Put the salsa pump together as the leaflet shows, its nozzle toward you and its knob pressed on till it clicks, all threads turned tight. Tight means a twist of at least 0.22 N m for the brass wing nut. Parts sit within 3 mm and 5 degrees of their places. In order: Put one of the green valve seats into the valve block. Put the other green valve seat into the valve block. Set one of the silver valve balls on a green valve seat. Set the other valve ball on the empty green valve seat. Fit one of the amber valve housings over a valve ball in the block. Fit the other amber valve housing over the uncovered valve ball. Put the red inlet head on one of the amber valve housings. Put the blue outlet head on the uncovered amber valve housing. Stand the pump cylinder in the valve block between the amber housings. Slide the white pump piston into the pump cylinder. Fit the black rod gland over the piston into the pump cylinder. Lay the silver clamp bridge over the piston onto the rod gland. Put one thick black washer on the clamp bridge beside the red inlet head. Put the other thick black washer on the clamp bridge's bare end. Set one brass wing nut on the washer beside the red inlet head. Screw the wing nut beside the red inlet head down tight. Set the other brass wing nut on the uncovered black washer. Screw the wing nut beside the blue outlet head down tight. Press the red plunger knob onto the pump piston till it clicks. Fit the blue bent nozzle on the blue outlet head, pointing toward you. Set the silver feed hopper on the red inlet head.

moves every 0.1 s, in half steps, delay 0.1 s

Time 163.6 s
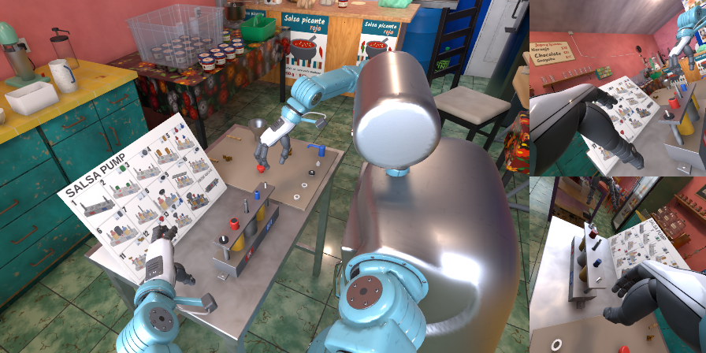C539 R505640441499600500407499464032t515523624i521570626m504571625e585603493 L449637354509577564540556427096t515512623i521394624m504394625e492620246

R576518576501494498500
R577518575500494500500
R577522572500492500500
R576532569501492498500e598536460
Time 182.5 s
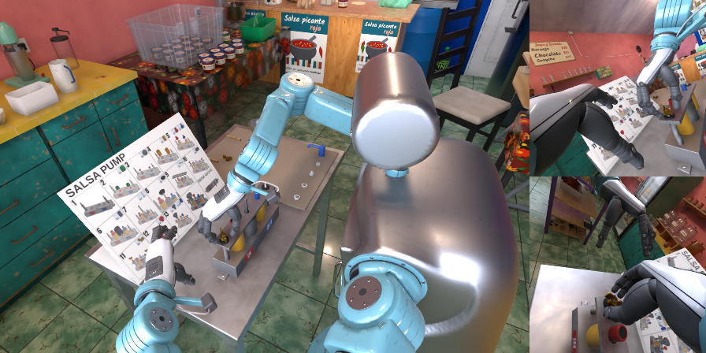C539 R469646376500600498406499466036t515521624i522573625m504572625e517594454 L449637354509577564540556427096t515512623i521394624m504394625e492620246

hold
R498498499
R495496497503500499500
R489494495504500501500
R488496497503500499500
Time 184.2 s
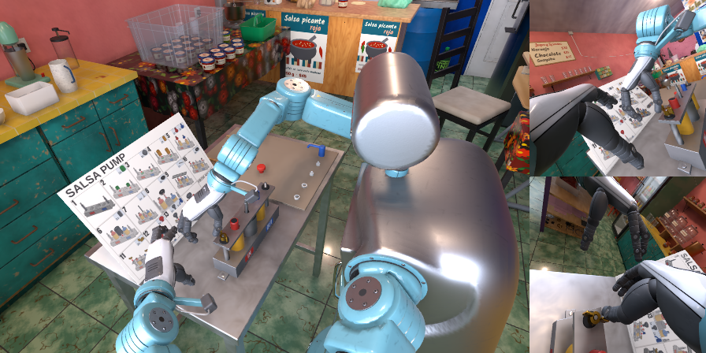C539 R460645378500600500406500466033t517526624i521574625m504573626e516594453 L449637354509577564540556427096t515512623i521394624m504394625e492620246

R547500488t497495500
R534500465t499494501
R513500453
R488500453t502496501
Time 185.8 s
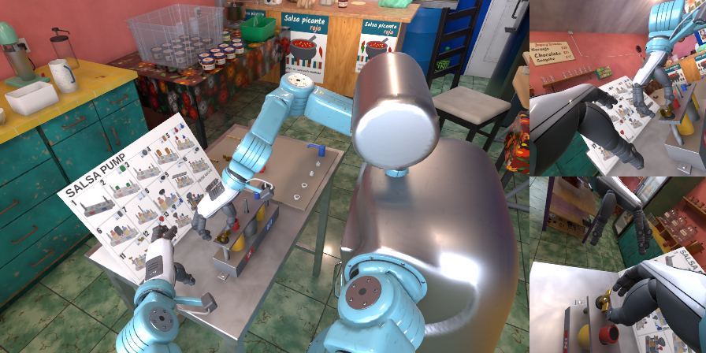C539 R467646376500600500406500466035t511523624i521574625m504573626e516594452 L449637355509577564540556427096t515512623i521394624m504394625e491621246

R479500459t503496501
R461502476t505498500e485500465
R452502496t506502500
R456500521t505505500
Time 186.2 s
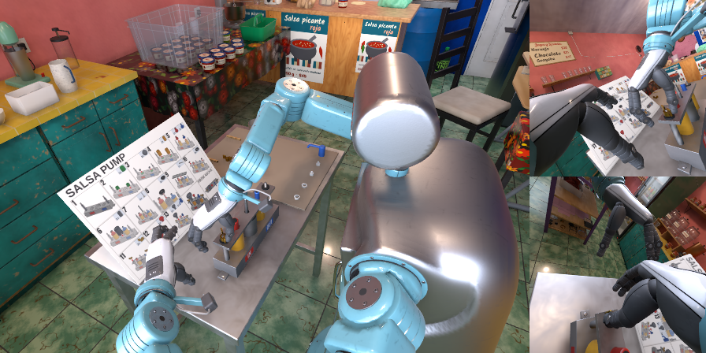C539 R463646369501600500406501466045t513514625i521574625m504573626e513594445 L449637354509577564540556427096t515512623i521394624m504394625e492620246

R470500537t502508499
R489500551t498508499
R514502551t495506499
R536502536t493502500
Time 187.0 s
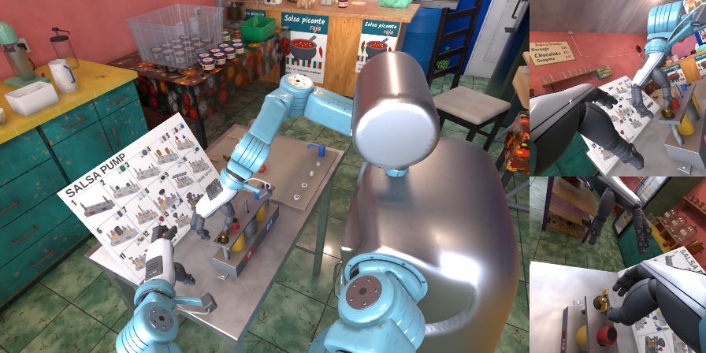C539 R467646377500600500406500466034t512524624i521574625m504573626e516593453 L449637355509577564540556427096t515512623i521394624m504394625e491620246

R488500453t502495501
R468500466t504497500
R455500484t505500500
R454500510t506503500
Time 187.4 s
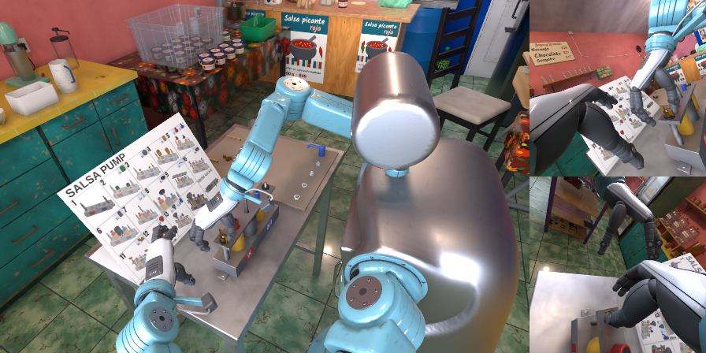C539 R464646369501600500406501466044t512515625i521574625m504573626e513594446 L449637354509577564540556427096t515512623i521394624m504394625e492620246

R462500530t504506500
R480502547t500508499
R503502553t495507499e520500542
R526502544t494505499e524492546
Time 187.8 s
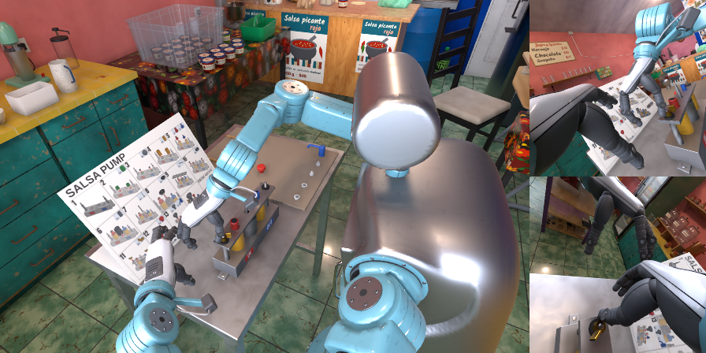C539 R458646374500600499406500466038t522521624i521574625m504573626e514595450 L449637354509577564540556427096t515512623i521394624m504394625e492620246

R542504527t493499500
R549502499t494496500
R541502475t496495501
R517502454t499494501
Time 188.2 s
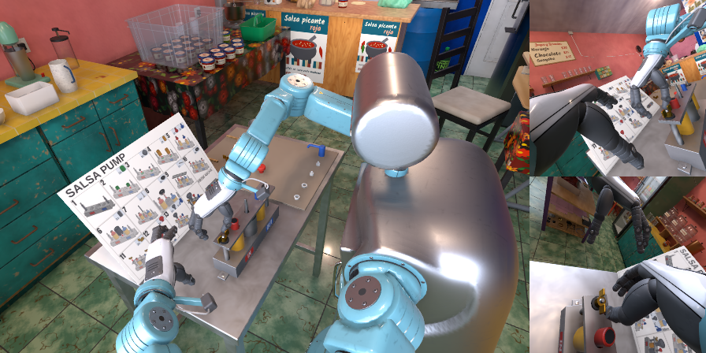C539 R466646378500600500406500466034t513525623i521574625m504573626e517594454 L449637355509577564540556427096t515512623i521394624m504394625e491621246

R496504449t501495501
R481504468t503497501
R477504487t505499501
R484502499t505502500
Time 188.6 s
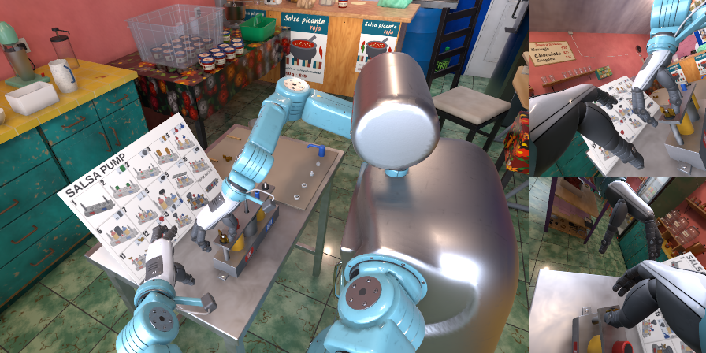C539 R465647370500600500406500466043t511516625i521574625m504573626e513595447 L449637354509577564540556427096t515512623i521394624m504394625e492621246

Rt505505500
Rt504506499
Rt503508499
Rt503508499
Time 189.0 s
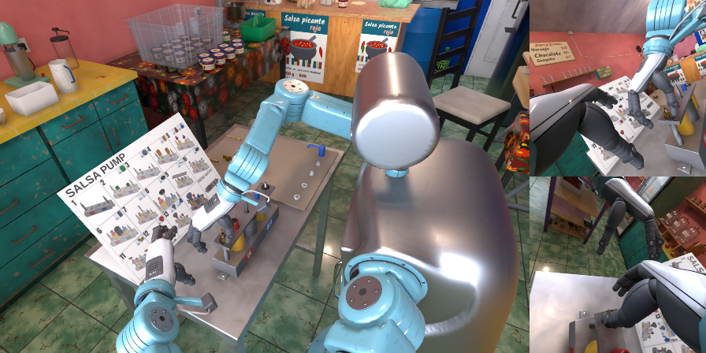C539 R464647370500600500406500466043t515515625i521574625m504573626e513595447 L449637354509577564540556427096t515512623i521394624m504394625e492621246

R497502501500502500500t503508499
R492502502500516500500t502509499
R486502503500530500500t502509499e495488479
R484500506501538503500t502509499
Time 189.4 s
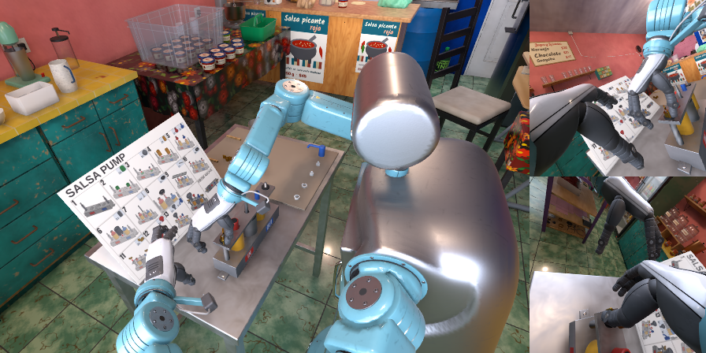C539 R464648370501600500404501473041t516517624i521574625m504573626e513594445 L449637355509577563540556427096t515512623i521394624m504394625e492620246

R482500509501540503500t502510499
R481500514500540500500
R480500515500540500500t501512499
R482500516501540503500t501513499
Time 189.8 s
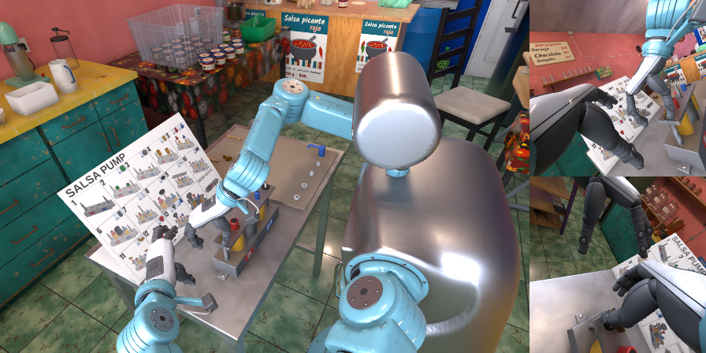C539 R461647372501600500400501500043t516516625i521574625m504573626e511593440 L449637354509577564540556427096t515512623i521394624m504394625e492620246

R482500519501540503500t500515499
R483500522502540501500t500517498
R484502523502540501500t500519498e492512483
R486502527502540501500t499521497e491518484
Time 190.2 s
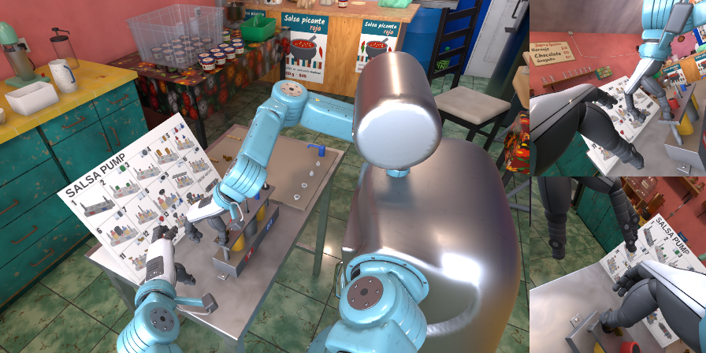C539 R460647375501600500404501527046t517513625i521574625m504573626e510593436 L449637354509577564540556427096t515512623i521394624m504394625e492620246

R487502530502542501500t499522496e495510487
R486502531502542501500t499524496
R486502531502538504500t498526495
R486502527502526504500t498529495
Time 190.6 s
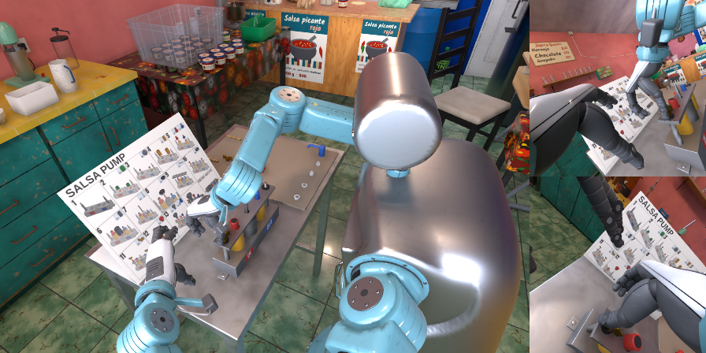C539 R459647377501600499415502553048t517511625i521574625m504573626e509595432 L449637354509577564540556427096t515512623i521394624m504394625e492620246

Rt497531494
Rt497533493
Rt497535493
Rt498536492
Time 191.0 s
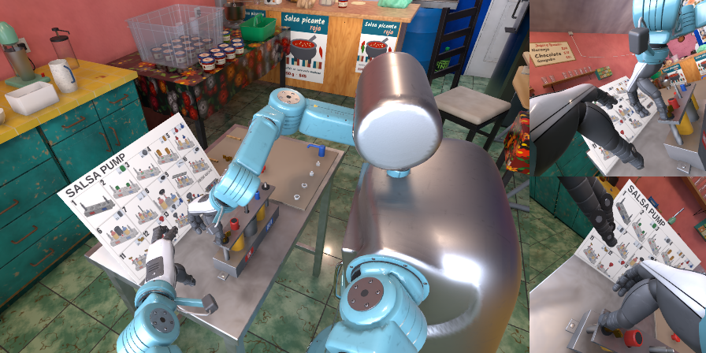C539 R459647378501600499419501559048t517511625i521574625m504573626e508595431 L449637354509577564540556427096t515512623i521394624m504394625e492620246

Rt498537491
Rt498539490
Rt498540490
Rt498540489
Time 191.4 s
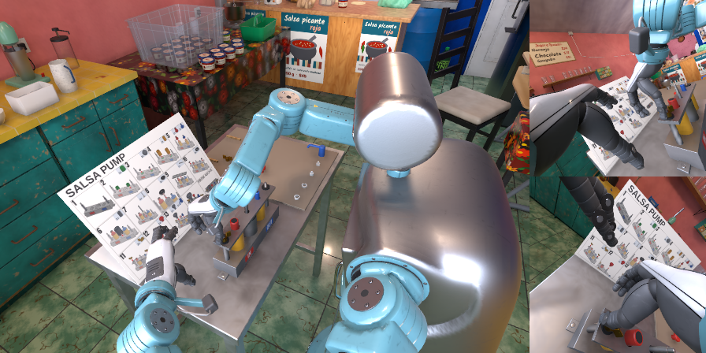C539 R460648378501600499419501559046t516513625i521574625m504573626e508595431 L449637354509577564540556427096t515512623i521394624m504394625e492620246

R484500523t498540489
Rt498540488
hold
Rt497540488
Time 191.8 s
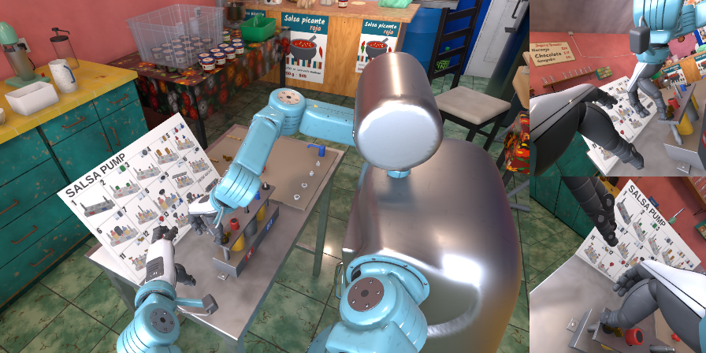C539 R460648378501600499419501559044t516515625i521574625m504573626e508595431 L449637354509577564540556427096t515512623i521394624m504394625e492620246

hold
R485500521
R499500504
R513498487t497538488
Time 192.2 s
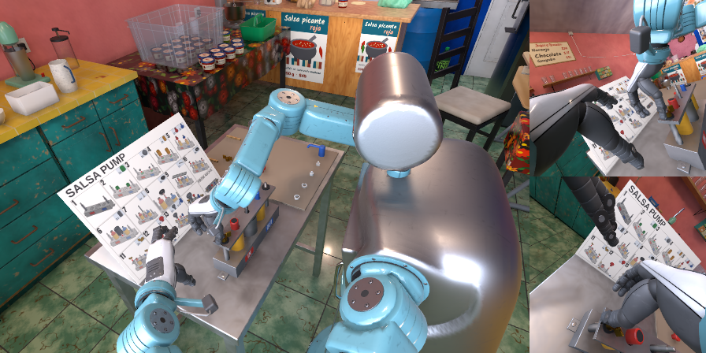C539 R460648377501600499419501559041t515517624i521574625m504573626e508595430 L449637354509577564540556427096t515512623i521394624m504394625e492620246

R517496490
R512490501t499524491i500501501m500501500
R504470508t500513494i500504500m500504499
R498456518500500500500t499506497m500504500
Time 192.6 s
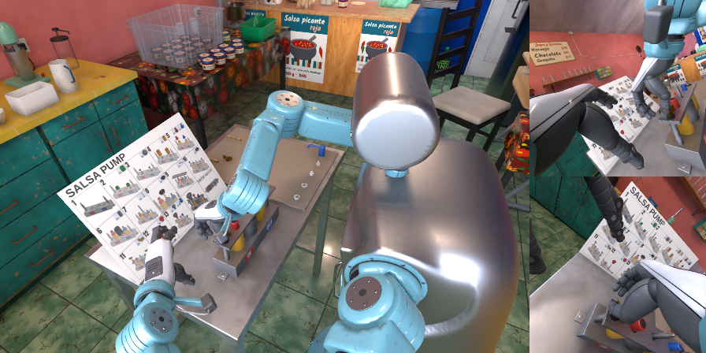C539 R464647374500600500419500559022t513538620i521574626m504574626e508594428 L449637354509577564540556427096t515512623i521394624m504394625e491620246

R494458552500488500500t499501499e517472550
R493472588500476500500t500499502i500497500m500497500
R497488604500468500500t502489505i500491500m500495500
R498498605501468498500t502488505i500491500m500495500
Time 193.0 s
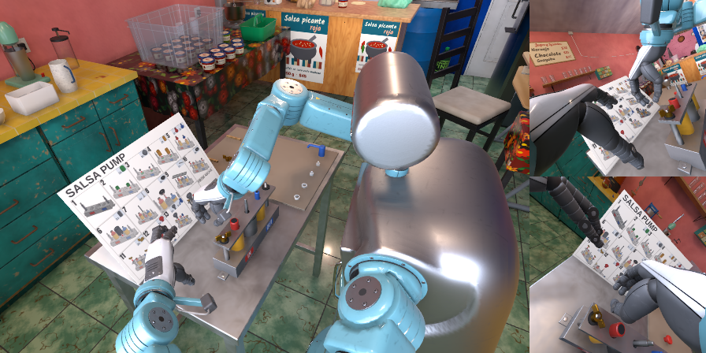C539 R463640386500600499413500550022t513538620i521576625m504576625e513591445 L449637355509577564540556427096t515512623i521394624m504394625e491620246

R497504607501468498500t502490503i500496500m500495500
R497506607500466500500i500497500m500495500e564514604
R497508607500466500500t501500500i500499500m500499500
R497508607500468500500t500506499i500496499m500500499
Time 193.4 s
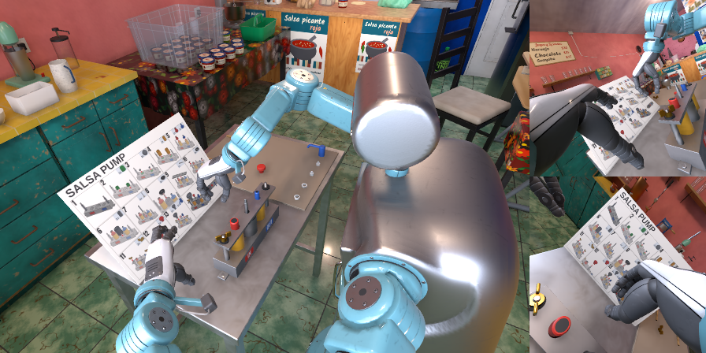C539 R463641409500600500404500527027t515527624i521568625m504569625e526594468 L449637354509577564540556427096t515512623i521394624m504394625e492620246

R497508607500468500500t500499500i500499500m500498500
R497506607500466500500
R497508607500466500500
R497506607502466501500e564516541
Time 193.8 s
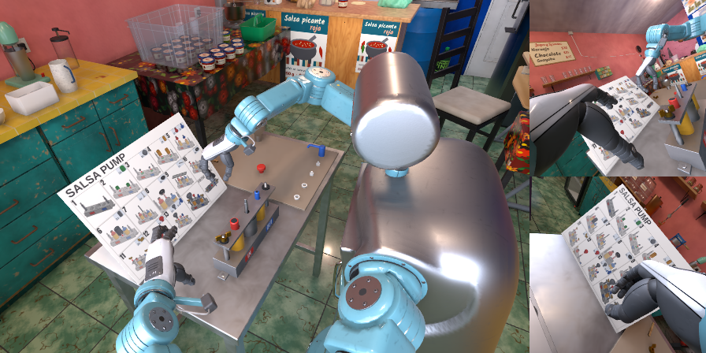C539 R462642431500600499400500503025t515528624i521567625m504568625e542601482 L449637354509577564540556427096t515512623i521394624m504394625e492620246

R497508607502466501500
R496506606500466500500
R496508606500468500500
R497508607502466501500
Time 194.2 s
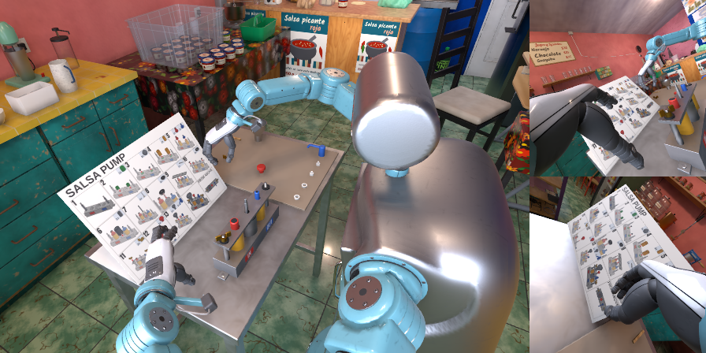C539 R461644454500600499402500479025t515527624i521567625m504567625e551605488 L449637354509577564540556427096t515512623i521394624m504394625e492620246

R497510607503466499500
R497512607503466499500
R497520604501466498500
R496530601500468500500
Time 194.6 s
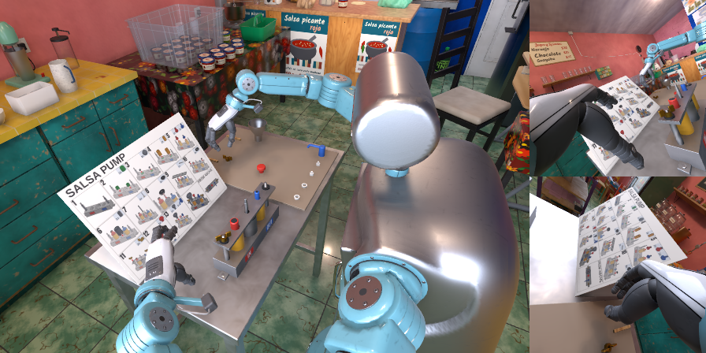C539 R460646477500600499410500456025t515527624i521567625m504567625e550609487 L449637354509577564540556427096t515512623i521394624m504394625e492620246

R496548591502472501500
R497564578502476501500
R498572552503484499500
R501570527503492499500
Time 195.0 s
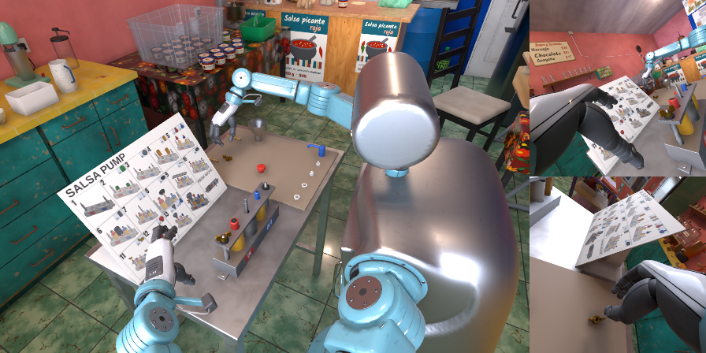C539 R460657494500600498421499439025t515527624i521567625m504567625e539614481 L449637354509577563540556427096t515512623i521394624m504394625e492620246

R501554513
R501532506
R499514502
hold
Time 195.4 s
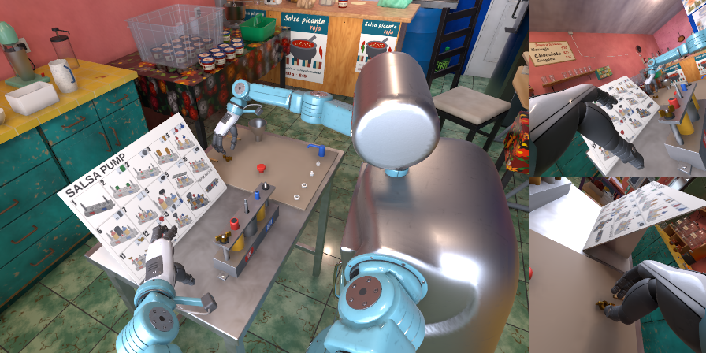C539 R460667497500600500422500437025t515527624i521567625m504567625e537618480 L449637354509577564540556427096t515512623i521394624m504394625e492620246

hold
hold
hold
R498512499
R497524501
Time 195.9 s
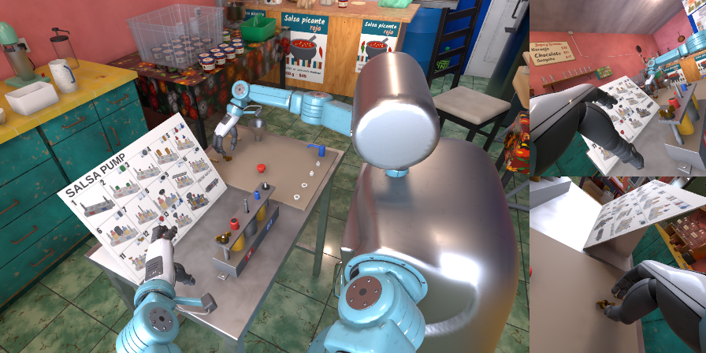C539 R459668497500600500422500438025t515527624i521567625m504567625e537618479 L449637354509577564540556427096t515512623i521394624m504394625e492620246

R497534501
R499536502t500501500i500498500m500497500
R500530500t500504500i500496500m500495500
R500518500i500496500m500495500
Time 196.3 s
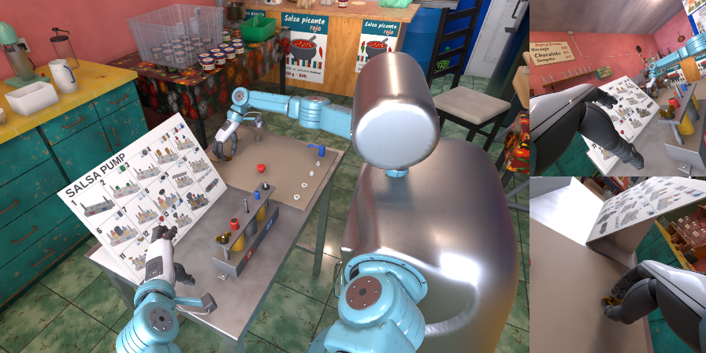C539 R459675497500600500422500438023t515528624i521565625m504565625e535621478 L449637354509577564540556427096t515512623i521394624m504394625e492620246

R500508500t500504500i500496500m500495500
Rt500503500i500496500m500495500
Rt500503500i500496500m500495500
Rt500503500i500495500m500495500
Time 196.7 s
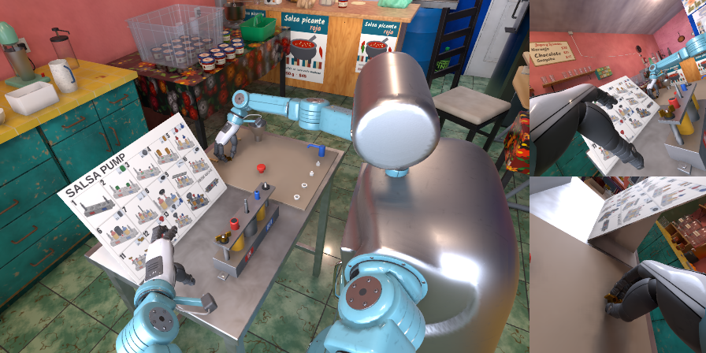C539 R459676497500600500422500438013t515532624i521561625m504559625e535622477 L449637354509577564540556427096t515512623i521394624m504394625e492620246

Rt500504500i500495500m500495500
Rt499500500i500499500m500499500
Rt500505499i500497499m500498499
Rt501511497i500495498m500497498
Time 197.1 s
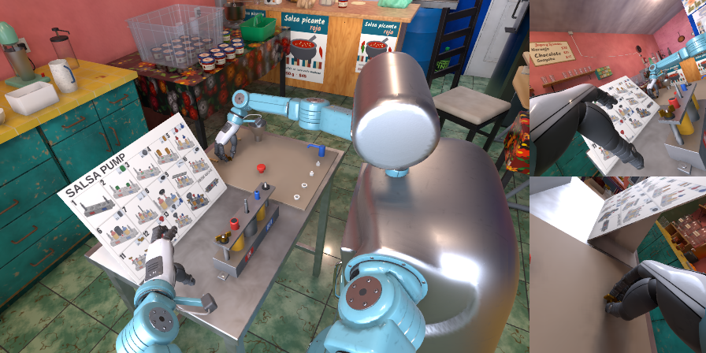C539 R459675497500600500422500438011t515532625i521559626m504557626e535622478 L449637354509577564540556427096t515512623i521394624m504394625e492620246

Rt501514496i500493497m500496498
hold
Rt501514496i499491497m501494498
Rt501513496
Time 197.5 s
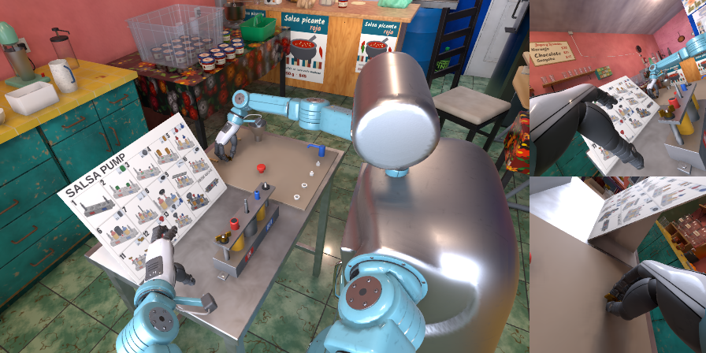C539 R459676497500600500422500438009t516534624i521558625m504557626e535622478 L449637354509577564540556427096t515512623i521394624m504394625e492620246

hold
hold
R501482496e515486510
R505464489500502500500
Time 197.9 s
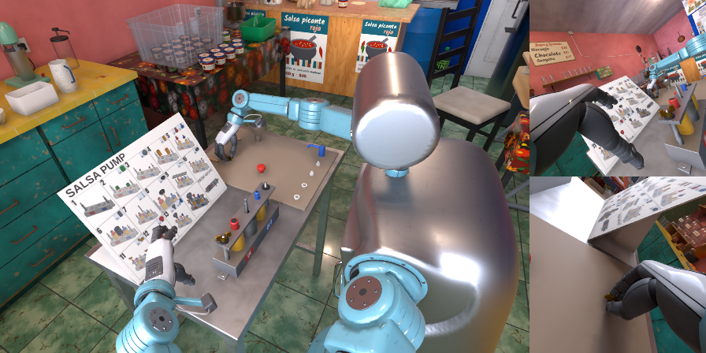C539 R459674496500600500422500438009t516534624i521558625m504556626e536621478 L449638354509577564540556427096t515512623i521394624m504394625e492621246

R512454475500508500500
R519454457500514500500
R527454446500516500500
R535456432500520500500
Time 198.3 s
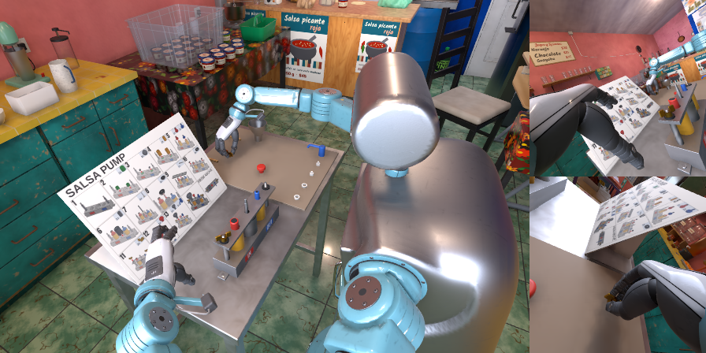C539 R463665489500600501417501445009t516534624i521558625m504556626e550617487 L449637354509577564540556427096t515512623i521394624m504394625e492621246

R539456418499524502500
R543458408499526502500
R544462407497528501500
R544464407497528501500e538474509
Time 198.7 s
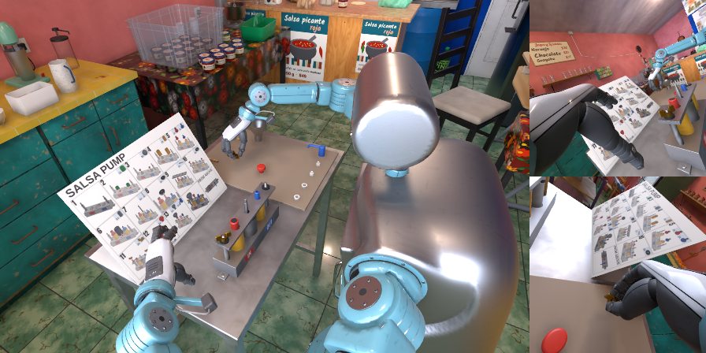C539 R472656471499600501408500462009t516534624i521558625m504556626e564612492 L449637354509577564540556427096t515512623i521394624m504394625e492621246

R543464408498528499500e530474506
R544464407498528499500e513478502
R544464407498528499500e498482499
R543466408497528498500e489476498
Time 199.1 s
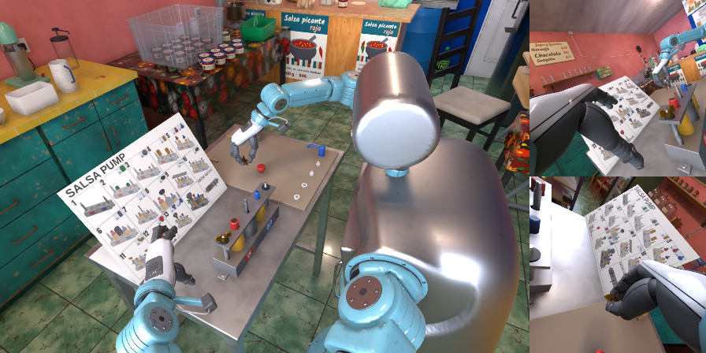C539 R482648452500600501402500481009t516534624i521558625m504556626e568608493 L449638354509577564540556427096t515512623i521394624m504394625e491621246

R542464410497528501500e476474493
R543466408498528499500
R543470413498528499500
R536478423498524499500
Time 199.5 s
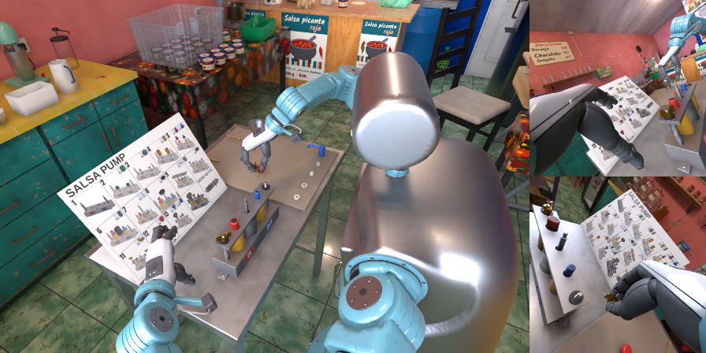C539 R491641433499600501400499502009t516534624i521558625m504556626e560602490 L449637354509577564540556427096t515512623i521394624m504394625e492621246

R531490437498520499500
R519504462
R507514486498504499500
R501512498
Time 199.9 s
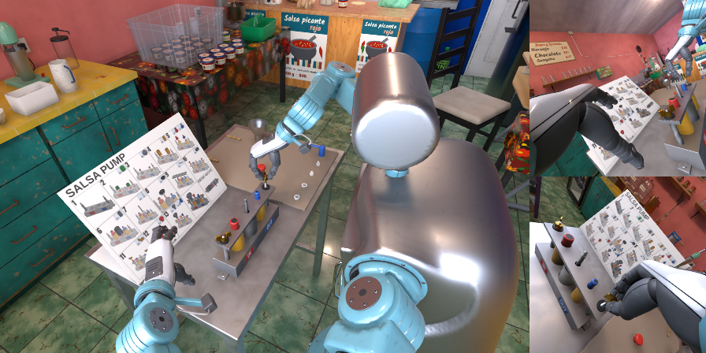C539 R495641424500600500401500511009t516534624i521558625m504556626e552599487 L449637354509577564540556427096t515512623i521394624m504394625e492621246

R500506500
hold
hold
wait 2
R498502499
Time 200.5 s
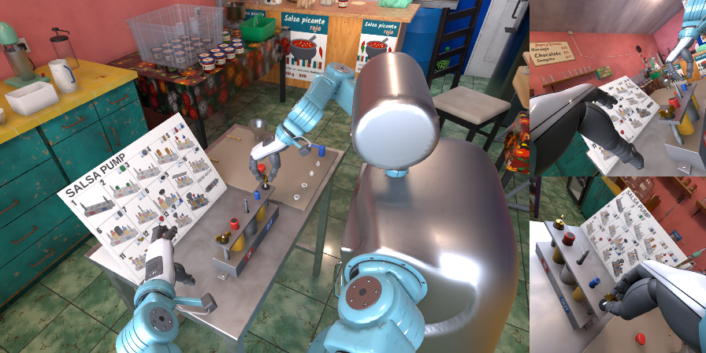C539 R495642424500600500401500511009t516534624i521558625m504556626e552600487 L449637354509577564540556427096t515512623i521394624m504394625e492621246

hold
R500504500
R500504500
R500508500
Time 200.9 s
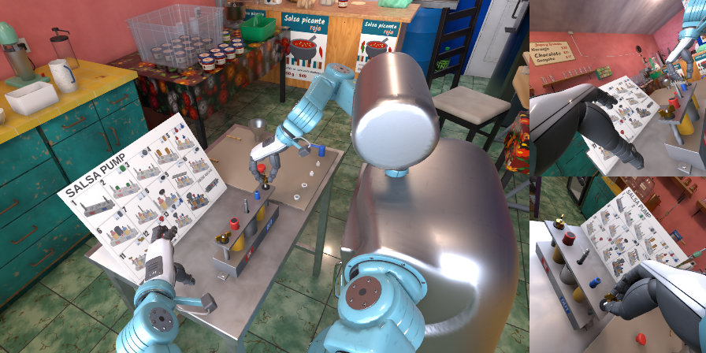C539 R495643424500600500401500511009t516534624i521558625m504556626e552600487 L449637354509577564540556427096t515512623i521394624m504394625e492621246

R500510500
R500512500
R500512500
R500512500
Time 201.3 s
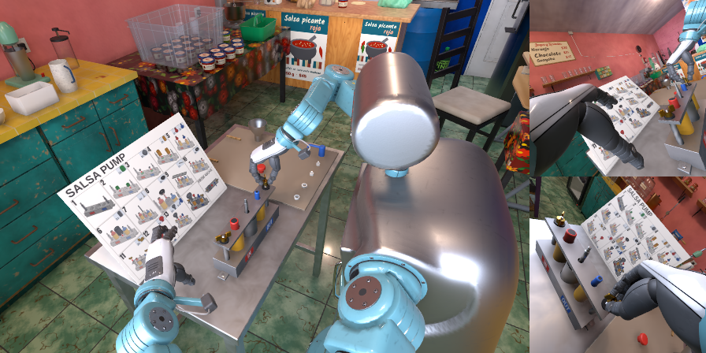C539 R495645424500600500401500511009t516534624i521558625m504556626e552601487 L449637354509577564540556427096t515512623i521394624m504394625e492621246

R500510500
hold
hold
R500500500
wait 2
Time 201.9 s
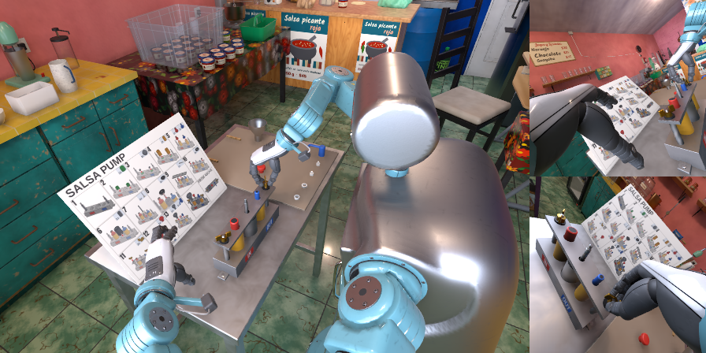C539 R495646424500600500401500511011t516532625i521559625m504557626e552602488 L449637354509577564540556427096t515512623i521394624m504394625e492621246

hold
Rt500511497i500494498m500495498
R500502500t500504499i500498499m500498499
Rt500499500i500501500m500501500
R501502498t500499500
Rt500498500i500502500m500502500
Rt500498500i500502500m500503500
R500502500t500495500i500505500m500506500
Rt500490500i500510500m500514499
Rt500489500i500512500m500514499
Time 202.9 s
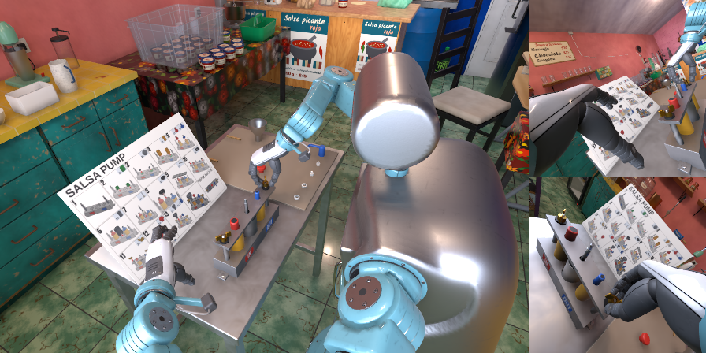C539 R495647424500600500401500511022t515527625i521564625m504564626e552602488 L449637354509577564540556427096t515512623i521394624m504394625e492621246

Rt500493500m500510500
Rm500504500
hold
hold
R494496501
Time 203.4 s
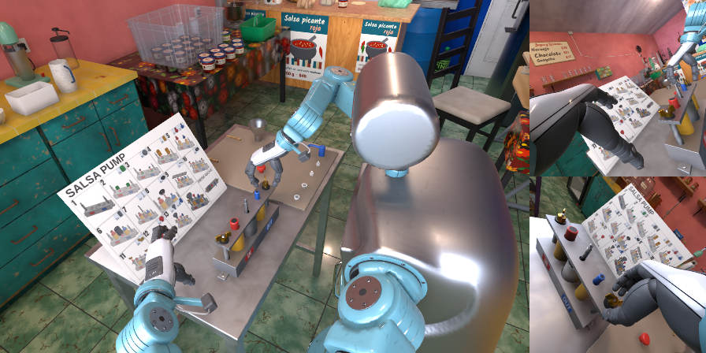C539 R495647424500600500401500511039t515520625i521573625m504574625e552602488 L449637354509577564540556427096t515512623i521394624m504394625e492621246

R488492499
R487492501
R489496502
R492498494
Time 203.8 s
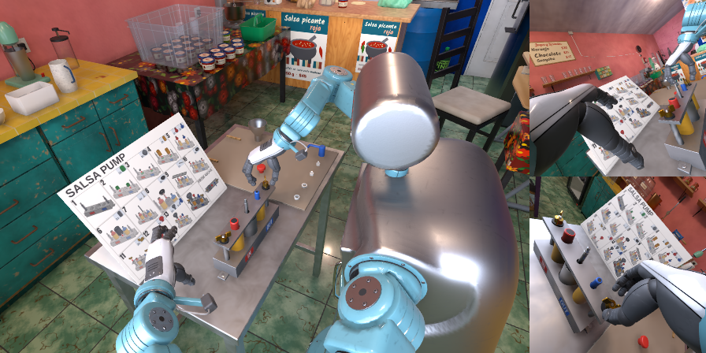C539 R493645424500600500401500511039t515520625i521573625m504574625e551602487 L449637354509577564540556427096t515512623i521394624m504394625e492621246

R494500481
R480500476
R461500483
R455502506
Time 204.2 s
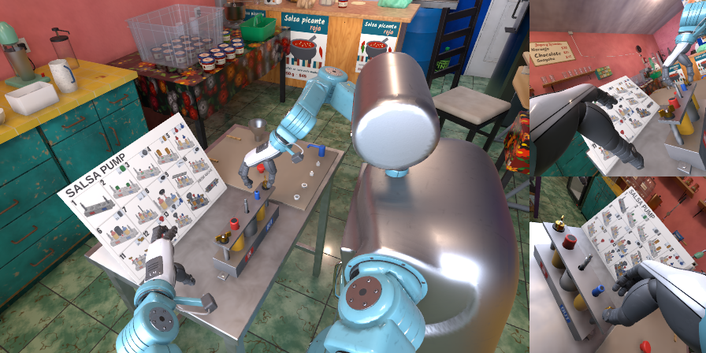C539 R488645420500600500401500511041t514517625i521573625m504574625e545601484 L449637354509577564540556427096t515512623i521394624m504394625e492620246

R462502527
R482500544t500505499
R505500549t499506499
R529500539t497505499
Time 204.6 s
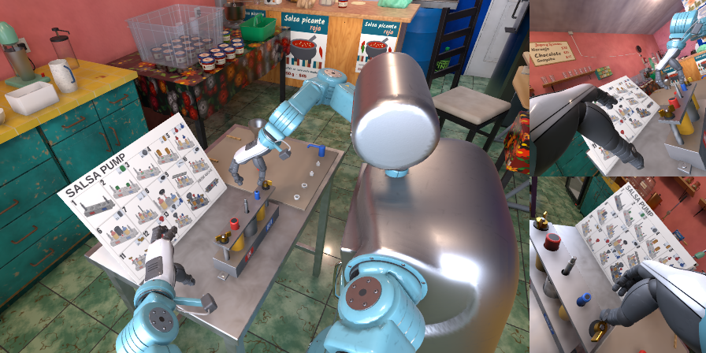C539 R484645427500600500401500511038t519521624i521573625m504574625e549603486 L449637354509577564540556427096t515512623i521394624m504394625e492620246

R545502523t495502499
R550502498t495499500e529494510
R543502476t496497500e502488497
R521502459t498495501
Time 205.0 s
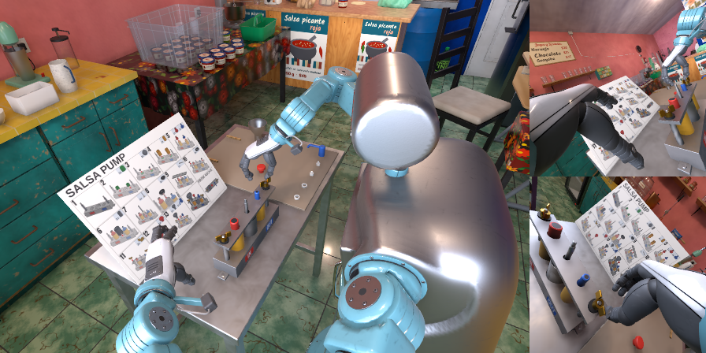C539 R493645428500600500401500511034t513525623i521573625m504574625e555602489 L449637355509577564540556427096t515512623i521394624m504394625e492620246

R499502451t500494501
R477500460t502494501
R460500473t504496501
R453500497t505499501
